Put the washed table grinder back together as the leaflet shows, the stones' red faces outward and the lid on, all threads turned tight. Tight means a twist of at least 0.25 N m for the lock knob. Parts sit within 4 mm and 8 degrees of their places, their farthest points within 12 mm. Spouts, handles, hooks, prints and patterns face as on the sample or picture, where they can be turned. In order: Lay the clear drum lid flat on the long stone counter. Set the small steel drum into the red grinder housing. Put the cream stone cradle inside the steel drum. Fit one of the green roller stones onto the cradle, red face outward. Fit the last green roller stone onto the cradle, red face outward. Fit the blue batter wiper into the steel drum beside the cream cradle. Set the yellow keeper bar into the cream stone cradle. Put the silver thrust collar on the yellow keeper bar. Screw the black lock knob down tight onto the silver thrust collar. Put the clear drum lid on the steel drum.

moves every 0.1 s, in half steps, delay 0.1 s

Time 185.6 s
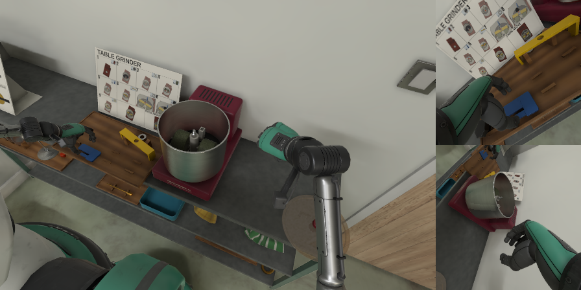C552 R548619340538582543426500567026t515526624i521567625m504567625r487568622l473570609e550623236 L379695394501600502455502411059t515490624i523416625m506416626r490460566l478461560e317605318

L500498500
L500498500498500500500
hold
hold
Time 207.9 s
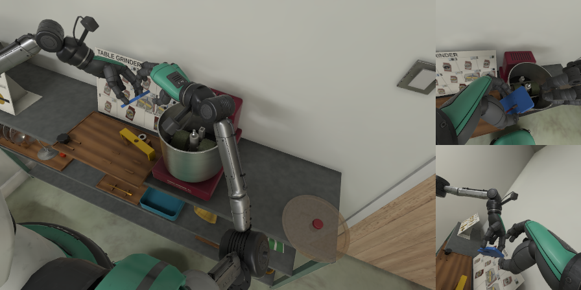C552 R463597370444570545449429548046t515516624i523577625m506577625r490540566l478539560e526639282 L447614380551573454468467411046t515484625i523423625m506423625r490457556l478459551e343602345

hold
hold
hold
hold
L500502500
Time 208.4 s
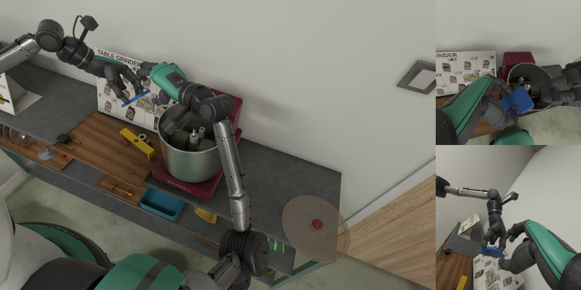C552 R463597370444570545449429547046t515516624i523577625m506577625r490540566l478539560e526639282 L447613380551573454467467411046t515484624i523423625m506423625r490457556l478459551e343602345

hold
hold
hold
R491510504502500502500t500505500i500495500m500495500
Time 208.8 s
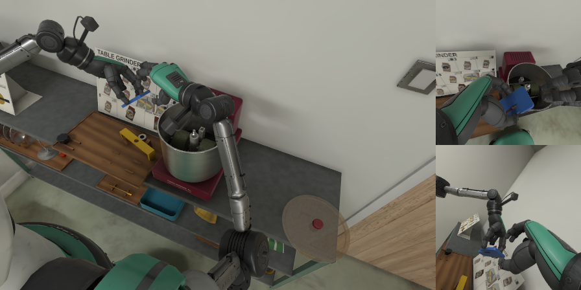C552 R463597370444570545449429547046t515516624i523577625m506577625r490540566l478539560e526639282 L447614380551573454467467411046t515484624i523423625m506423625r490457556l478459551e343602345

R479522508504500501500
R470532514506498501500t500505500i500495500m500495500
R469534517t500504500i500495500m500495500
R473530518t500504500i500495500m500495500
